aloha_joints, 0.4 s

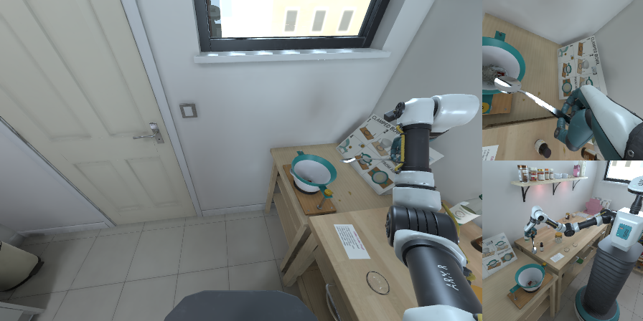R joints 54 38 72 17 -106 6, 509 -555 331, -25 1 -97, 86 -46 -23, 4, tips 17 32 107, 18 58 108, 7 44 65, -10 42 57, -22 41 52. Torso joints 428. Base. Head 0 41. Camera 79 -5 719, 75 0 -66, 0 -100 0
[0.938, 0.666, 1.262, 0.292, -1.846, 0.106, 0.04, 0.017, 0.032, 0.107, 0.018, 0.058, 0.108, 0.007, 0.044, 0.065, -0.010, 0.042, 0.057, -0.022, 0.041, 0.052, 0.428, 0.000, 0.000, 0.000, -0.001, 0.719]

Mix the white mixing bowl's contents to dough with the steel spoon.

[0.923, 0.628, 1.299, 0.260, -1.808, 0.024, 0.00, 0.017, 0.035, 0.105, 0.019, 0.054, 0.106, 0.007, 0.044, 0.065, -0.011, 0.042, 0.057, -0.021, 0.041, 0.052, 0.428, 0.000, 0.000, 0.000, -0.001, 0.719]
